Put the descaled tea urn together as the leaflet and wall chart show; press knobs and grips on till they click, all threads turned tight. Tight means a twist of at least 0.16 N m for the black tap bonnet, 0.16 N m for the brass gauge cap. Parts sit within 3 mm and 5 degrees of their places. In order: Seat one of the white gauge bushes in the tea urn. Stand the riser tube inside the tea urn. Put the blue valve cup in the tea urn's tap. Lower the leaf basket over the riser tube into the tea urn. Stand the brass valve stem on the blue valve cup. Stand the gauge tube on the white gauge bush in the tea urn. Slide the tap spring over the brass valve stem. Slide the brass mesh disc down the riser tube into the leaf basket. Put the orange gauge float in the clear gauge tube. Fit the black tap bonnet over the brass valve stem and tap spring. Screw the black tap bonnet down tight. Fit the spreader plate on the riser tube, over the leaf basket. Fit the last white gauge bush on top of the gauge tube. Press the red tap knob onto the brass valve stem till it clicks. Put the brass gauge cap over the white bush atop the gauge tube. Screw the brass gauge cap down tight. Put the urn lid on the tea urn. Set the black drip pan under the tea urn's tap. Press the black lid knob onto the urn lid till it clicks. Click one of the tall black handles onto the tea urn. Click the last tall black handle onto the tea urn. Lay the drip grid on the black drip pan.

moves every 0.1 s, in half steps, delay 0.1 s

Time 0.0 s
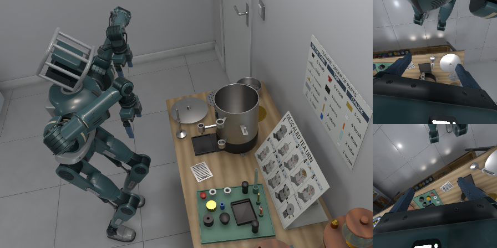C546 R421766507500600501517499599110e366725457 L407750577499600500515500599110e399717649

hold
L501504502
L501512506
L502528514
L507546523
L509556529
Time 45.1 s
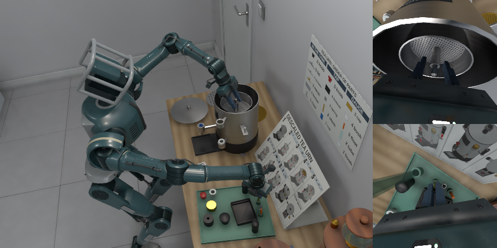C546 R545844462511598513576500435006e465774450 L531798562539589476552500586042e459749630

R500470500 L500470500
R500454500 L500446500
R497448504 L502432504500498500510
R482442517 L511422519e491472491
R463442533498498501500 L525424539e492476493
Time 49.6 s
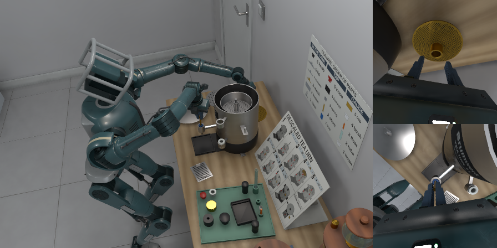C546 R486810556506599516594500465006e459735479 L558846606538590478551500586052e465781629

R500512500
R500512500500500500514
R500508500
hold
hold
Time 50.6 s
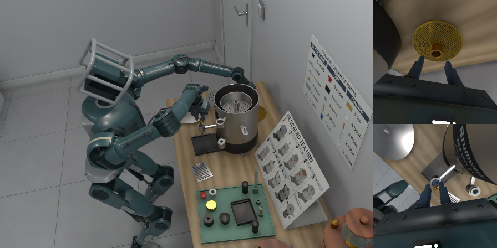C546 R486812556506599516594500465020e459736479 L558846606538590478551500586052e465781629

R505450482
R511444457500504500500
R521462422500522500500
R529488393500540500500e471480423
R538506378500546500500e469488420
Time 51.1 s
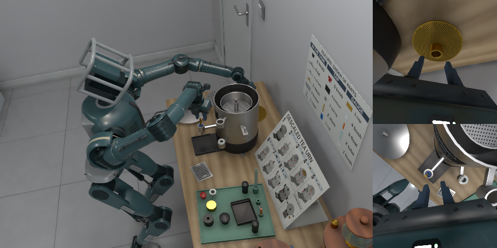C546 R490802541509598516588500452028e455731466 L558846606538590478551500586052e465781629

R540510379498542501500e472498422
R548514382498538501500e478508431
R560514388500538500500e483512441
R574514394500540500500
R585512403500540500500
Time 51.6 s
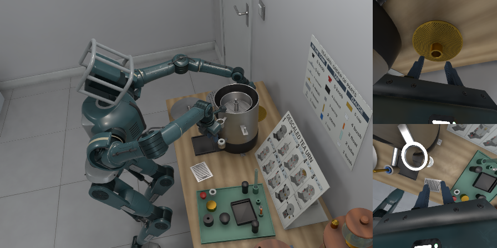C546 R505805510514598512564500423028e449733449 L558846606538590478551500586052e465781629

R592512413498538501500e518538483
R599510418500538500500e526544494
R601512419500538500500
R600510422499538498500
R595508429499534498500
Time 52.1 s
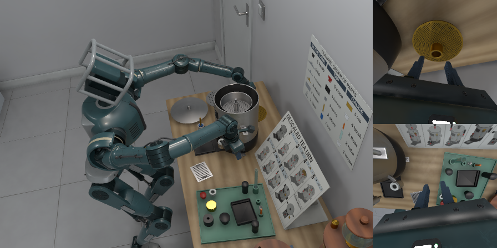C546 R530809488516598506534501406028e456744448 L558846606538590478551500586052e465781629

R583508437499530498500
R561506456499522498500e532542525
R538504473499514498500
R519502489
hold
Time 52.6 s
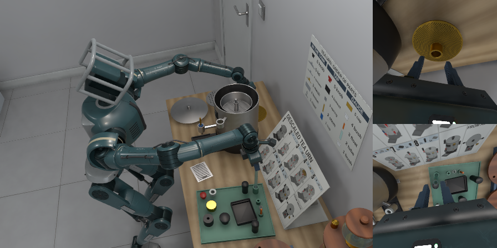C546 R544810477517598503517500401028e462752454 L558846606538590478551500586052e465781629

R499498503500500500500
hold
R500502500
R503508501
R503514501
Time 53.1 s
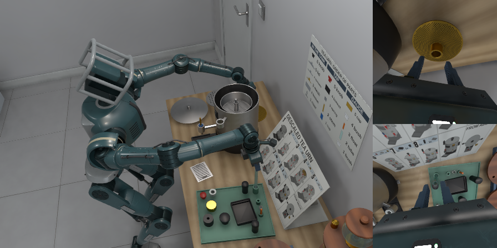C546 R544810477517598503517500401028e462752454 L558846606538590478551500586052e465781629

R503520501
R500526500
R500528500
R500526500
R500520500
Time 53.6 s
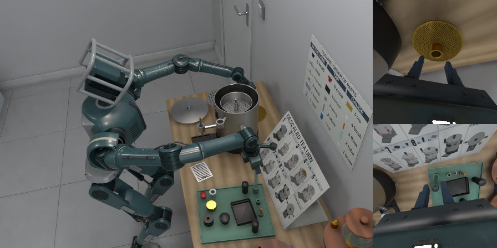C546 R544816477517598503517500401028e463754453 L558846606538590478551500586052e465781629

R502516499
hold
hold
hold
R499500503500500500481
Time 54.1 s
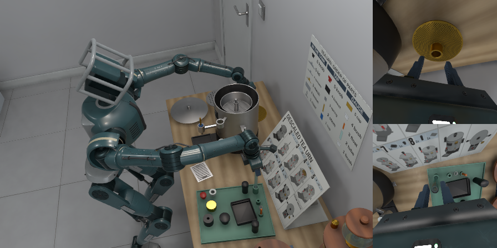C546 R544819477517598503517500401028e463756453 L558846606538590478551500586052e465781629

hold
R500500500
hold
hold
hold
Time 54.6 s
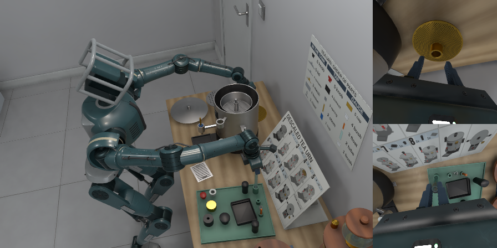C546 R544819477517598503517500401014e463756453 L558846606538590478551500586052e465781629

R500500500500500500490
hold
hold
hold
hold
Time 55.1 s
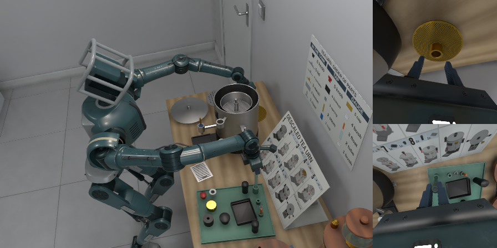C546 R544819477517598503517500401014e463756453 L558846606538590478551500586052e465781629

R500486500
R500472500
R500458500
R500452500
R500448500
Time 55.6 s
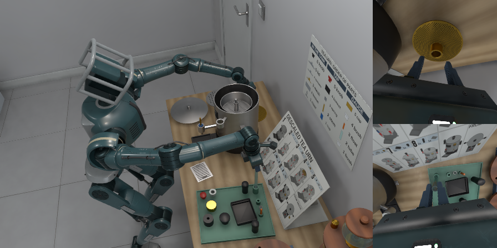C546 R544813477517598503517500401014e463754454 L558846606538590478551500586052e465781629

R499444503
R493434512
R484424523
R474412539498492501500
R466406554498484501500
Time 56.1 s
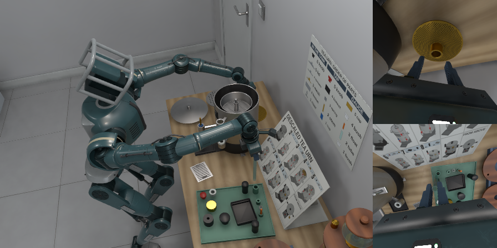C546 R541793482517598503519500402014e460745457 L558846606538590478551500586052e465781629

R459402563500482500500
R457404564500484500500
R455408568500486500500e480452534
R454412572500486500500e478454539
R450420577500484500500e481460540
